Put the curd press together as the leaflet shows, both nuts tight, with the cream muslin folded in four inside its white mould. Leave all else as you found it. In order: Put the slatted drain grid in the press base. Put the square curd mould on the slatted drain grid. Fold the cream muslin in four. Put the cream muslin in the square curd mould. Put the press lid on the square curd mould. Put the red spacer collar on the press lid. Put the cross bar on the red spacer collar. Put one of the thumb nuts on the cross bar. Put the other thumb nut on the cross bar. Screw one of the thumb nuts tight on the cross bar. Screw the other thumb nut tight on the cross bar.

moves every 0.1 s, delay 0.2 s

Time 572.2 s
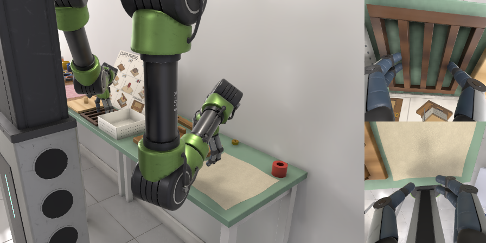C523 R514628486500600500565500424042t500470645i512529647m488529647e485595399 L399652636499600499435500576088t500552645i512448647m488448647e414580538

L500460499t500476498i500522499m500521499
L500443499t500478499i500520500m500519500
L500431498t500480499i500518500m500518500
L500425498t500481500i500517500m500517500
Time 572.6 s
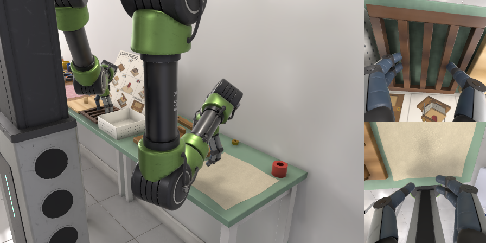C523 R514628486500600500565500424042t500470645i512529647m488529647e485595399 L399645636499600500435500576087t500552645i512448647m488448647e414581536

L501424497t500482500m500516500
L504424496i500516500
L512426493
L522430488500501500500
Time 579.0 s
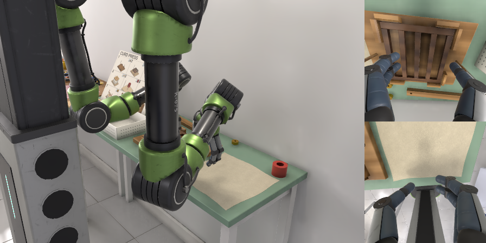C523 R515628485500600500565500424042t500470645i512529647m488529647e485595399 L476631557500600499438501578101t500560645i512442647m488442647e422595492

L434483528501499501500
L437485533
L441487541501498501500
L446490548
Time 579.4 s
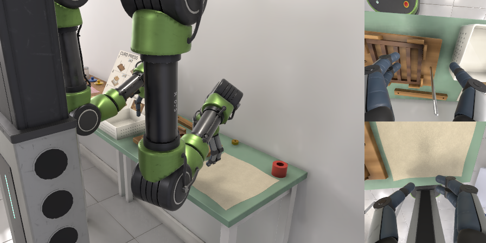C523 R514628485500600500565500424042t500470645i512529647m488529647e485595399 L455625566500600499437501578101t500560645i512442647m488442647e416595488

L452493555
L458496560501499501500
L463499564
L467502563502499500500
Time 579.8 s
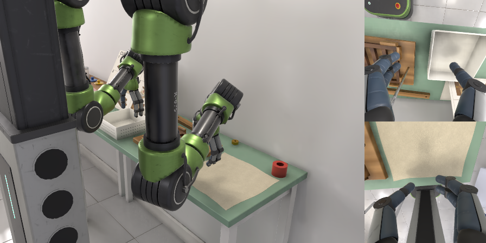C523 R514628485500600500565500424042t500470645i512529647m488529647e485595399 L439622582500600498436501577101t500560645i512442647m488442647e419595494

L476512548
L485520530
L493520514
hold
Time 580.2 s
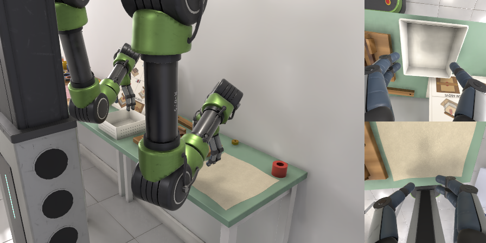C523 R514628486500600500565500424042t500470645i512529647m488529647e485595399 L430625598500600499435501576101t500560645i512442647m488442647e421593505

hold
hold
hold
hold
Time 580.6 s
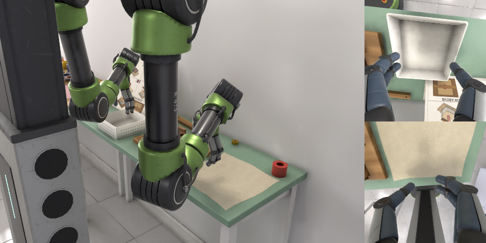C523 R514628486500600500565500424042t500470645i512529647m488529647e485595399 L430629600500600500435500576101t500560645i512442647m488442647e420593505

hold
L501510498t500508500i500492500m500492500
L501521498t500510500i500489500m500489500
L501532498i500491500m500491500
L501537498
L500534498
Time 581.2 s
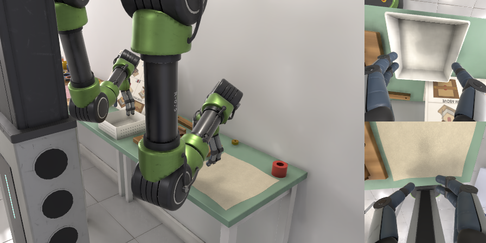C523 R514628486500600500565500424042t500470645i512529647m488529647e485595399 L430632600500600500435500576118t500568645i512433647m488433647e420594504

L500527498
L500516499
hold
hold
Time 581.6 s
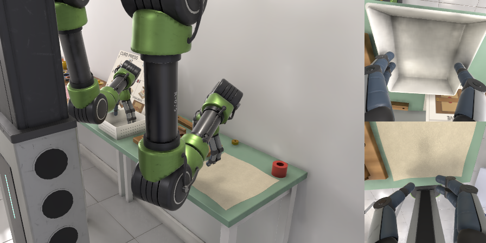C523 R514628486500600500565500424042t500470645i512529647m488529647e485595399 L430644600500600500435500576122t500570645i512431647m488431647e420594503

hold
hold
Lt500508499i500493499m500493499
hold
Lt500509498i500492498m500493498
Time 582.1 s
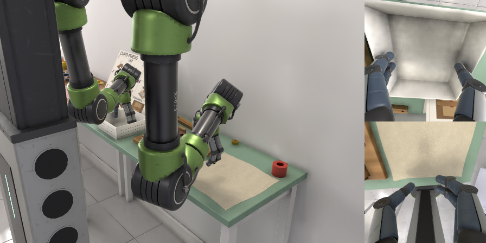C523 R514628486500600500565500424042t500470645i512529647m488529647e485595399 L430644600500600500435500576126t500572645i512429646m488429646e420594503

Lt500510497i500491497m500491497
Lt500514493i500487494m500488495
Lt500520489i500483491m500486493
Lt500525484i500478487m500480489
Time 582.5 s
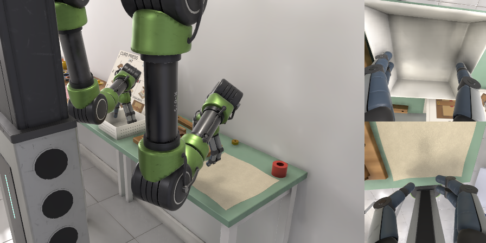C523 R514628486500600500565500424042t500470645i512529647m488529647e485595399 L430644600500600500435500576126t500574647i512427647m488427647e420594503

Lm500478488
Lt500523486i500478488
hold
hold
L500486499
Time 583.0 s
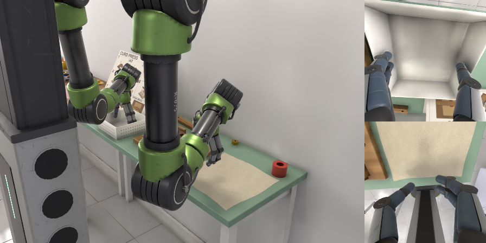C523 R514628486500600500565500424042t500470645i512529647m488529647e485595399 L430644600500600500435499576126t500574647i512426646m488426647e420594503

L500470499
L500449500
L500434499
L500426499
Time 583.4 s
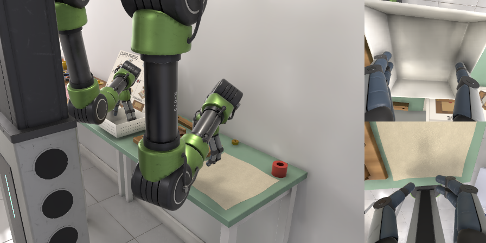C523 R514628486500600500565500424042t500470645i512529647m488529647e485595399 L430637600500600500435500576126t500573647i512426646m488426647e420594503

L500423498
L502423497
L505423495
L512426490500501500500
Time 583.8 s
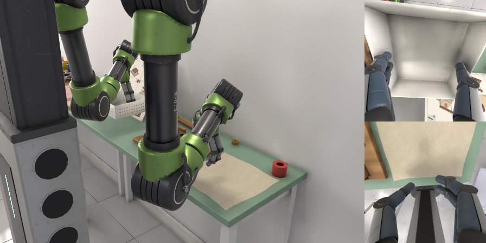C523 R514628486500600500565500424042t500470645i512529647m488529647e485595399 L430611600500600500435500576126t500573647i512426646m488426647e422592509

L520430483
L532443473
L543456464501501500500
L551474457505501498500
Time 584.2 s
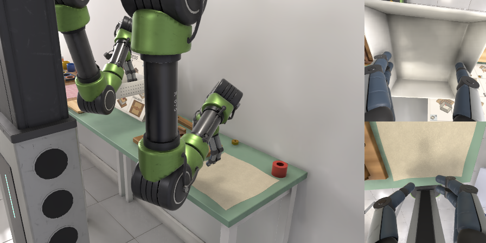C523 R514628486500600500565500424042t500470645i512529647m488529647e485595399 L437591595500600501436499577126t500573647i512425646m488425647e426590517

L556486452509501496500
L557495450511500494500
L558497449512500492500
L558498450512500490500
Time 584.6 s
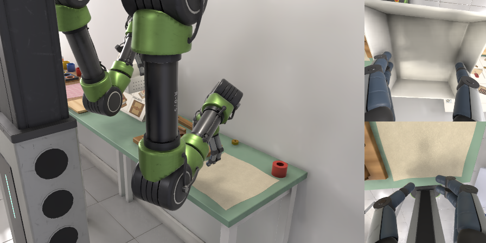C523 R514628486500600500565500424042t500470645i512529647m488529647e485595399 L455586581504599510436494577126t500573647i512425646m488425647e430591511

L557500450511501488500
L556505451509502487500
L554513453505502488500
L548528459500502493500
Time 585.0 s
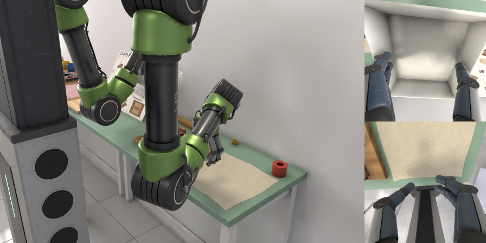C523 R514628485500600500565500424042t500470645i512529647m488529647e485595399 L471586567514597521436492576126t500573647i512425646m488425647e429593499

L540544467494501499500
L529559477489501506500
L520568486486501511500
L511572493484501514500
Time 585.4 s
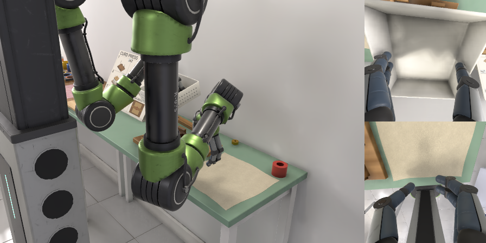C523 R514628485500600500565500424042t500470645i512529647m488529647e485595399 L485598556517597518437497577126t500573647i512425646m488425647e427594494

L505571497485501515500
L501563498489500512500
L500551499
L499533499
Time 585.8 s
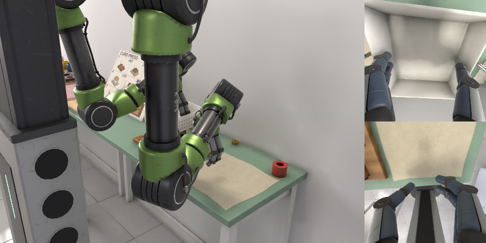C523 R515628486500600500565500424042t500470645i512529647m488529647e485595399 L488621554502600502438500578126t500573647i512425646m488425647e429594495

hold
hold
hold
hold
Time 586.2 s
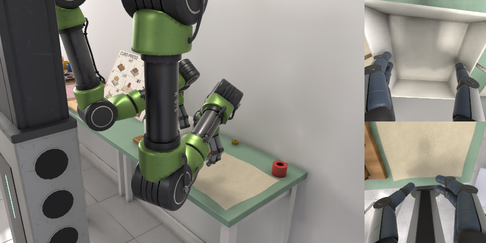C523 R514628485500600500565500424042t500470645i512529647m488529647e485595399 L488630554499600500438499578126t500573647i512425646m488425647e428594495

L499502499
L499506499500501500500
L499511499
L499513499
L500513499
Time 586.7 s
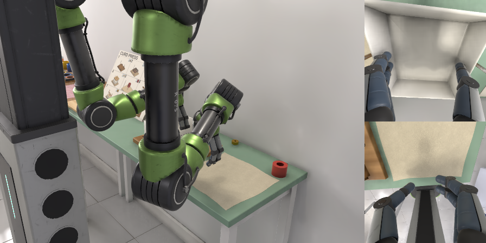C523 R515628485500600500565500424042t500470645i512529647m488529647e485595399 L488631554499600500438499578126t500573647i512425646m488425647e428594495

L500510499
L500506499
hold
hold
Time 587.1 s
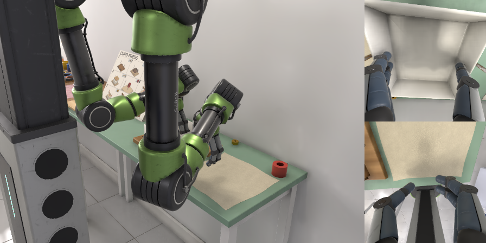C523 R515628485500600500565500424042t500470645i512529647m488529647e485595399 L488635554499600500438499579126t500573647i512425646m488425647e427594494

hold
R500508496500501500500 Lt500494499i500509501m500509500
R501518493500502500500 L499498499t500490499i500513501m500513500
R501527493499503499500 Lt500490499i500513501
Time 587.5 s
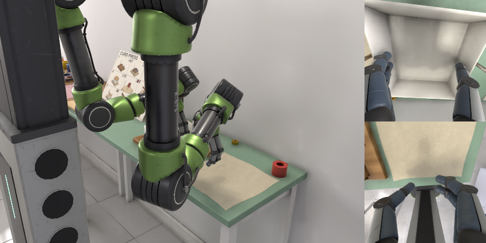C523 R515628485500600500565500424042t500470645i512529647m488529647e485595399 L488636554499600501438499579126t500573646i512426646m488426646e427594494

R500530495 Lt500489500i500512500m500511500
R500523498 Lt500490500i500511500m500511500
R499513499500501500500 L500499500t500489500i500511500m500511500
L500498500t500489500i500511500m500511500
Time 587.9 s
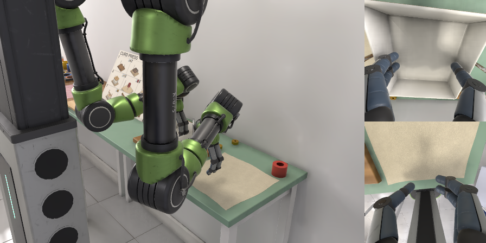C523 R515637484501600499563499422042t500470645i512529647m488529647e484595396 L488635554499600500438499579096t500558646i512445647m488444647e427594494

L500496500t500490500i500511500m500511500
L499488499t500489500i500511500m500511500
L500477499500499499500t500489500i500511500m500511500
L503461499504495495500t500489500i500512500m500512500
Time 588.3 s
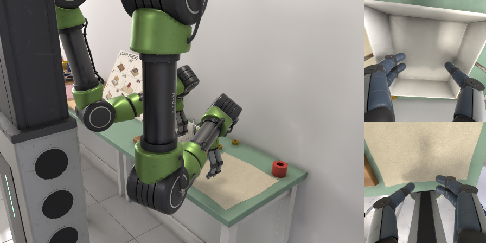C523 R515638484500600499562499422042t500470645i512529647m488529647e484595396 L488633554499600500438499579070t500544646i512458647m488457647e428594494

L508449498508490489500t500489500i500512500m500512500
L522446496514484480500t500494499i500505499m500505499
L538451493516479471500t500480495i500515497m500515497
L553461491515475466500t500497499i500502499m500502499
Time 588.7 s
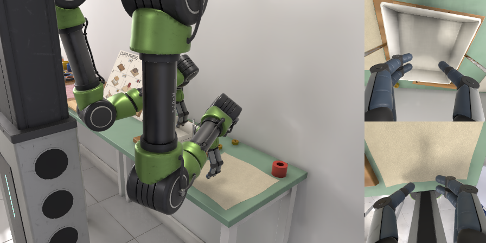C523 R515638484500600499562499422042t500470645i512529647m488529647e484595396 L492619554512599511430501571047t500533645i512469646m488469646e428594494

L563471489509473463500t500488497i500510498m500510498
L568480486501470460500t500506502i500496501m500496501
L569487482492466458500
L566494478482462458500
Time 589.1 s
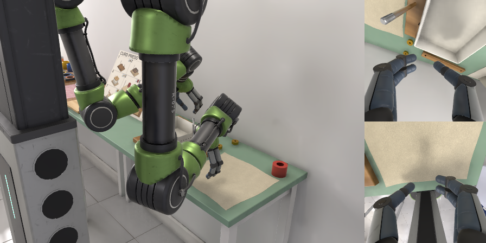C523 R515638484500600499562499422042t500470645i512529647m488529647e484595396 L510610551540587527417521552030t500523643i512476645m488476645e431594494

L561500474472459459500m500498501
L554506470463457465500
L548510468455456472500
L540514467451456482500
